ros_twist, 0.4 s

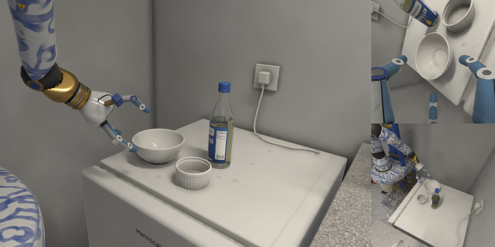R 23 473 959, 23 73 -65, -21 -61 -76, 115, tips 0 -65 147, 56 33 147, -56 33 147. Camera 554 37 1226, -59 73 -34, 78 63 3

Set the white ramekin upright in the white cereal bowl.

twist: {linear: {x: 0.100, y: 0.054, z: 0.042}, angular: {x: -0.11, y: 0.35, z: 0.86}}
gripper: {position: 0.116}
thumb: {thumb_x: 0.000, thumb_y: 0.000, thumb_z: 0.000}
index: {index_x: 0.000, index_y: 0.000, index_z: 0.000}
middle: {middle_x: 0.000, middle_y: 0.000, middle_z: 0.000}
